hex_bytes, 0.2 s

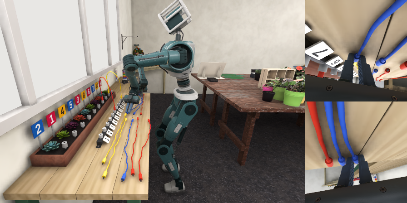R -129 450 1524, -26 70 67, -93 0 -37, 11. L -172 450 1076, -21 71 -67, 96 0 -29, 11. Base. Camera 466, 0 33 94, 100 -1 0

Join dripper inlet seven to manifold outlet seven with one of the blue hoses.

7CD7FE7B37F880F885FFF7CD7FF7B781283E7C5FFF800800800
